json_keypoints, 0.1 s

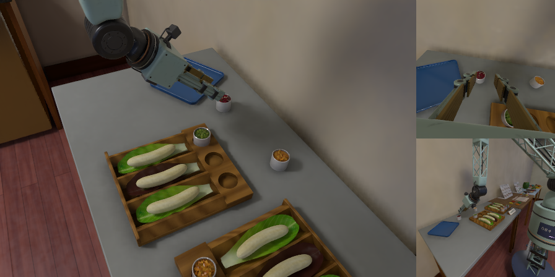R 388 -713 123, 1 -74 -67, -100 -2 1, 57. Base. Camera -254 -346 689, 60 -34 -73, -46 -89 4
{"arm": {"points": [386.5, -623.9, 203.1, 426.5, -712.1, 122.5, 349.7, -713.9, 122.9]}, "base": [0.0, 0.0, 0.000]}

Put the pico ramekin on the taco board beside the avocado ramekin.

{"arm": {"points": [398.0, -636.1, 197.1, 442.4, -722.4, 116.8, 365.8, -727.5, 116.6]}, "base": [-0.1, 0.0, 0.000]}
